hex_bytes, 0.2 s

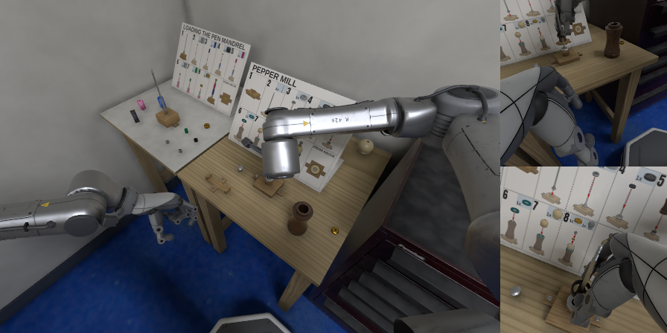R 65 530 448, -27 94 21, 63 0 78, 13, tips 16 29 122, 18 69 124, 7 48 70, -11 46 62. L -180 562 250, 32 88 -36, -74 0 -67, 27, tips 15 -21 122, 17 -81 123, 7 -47 80, -11 -43 71. Base. Camera 625, 0 76 65, 100 0 0

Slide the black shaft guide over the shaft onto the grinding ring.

78F803934800800800FFF80080D7FF8007F38008008007F4800800800800800800800800800BC1800800800800800800800800800800800800800800800
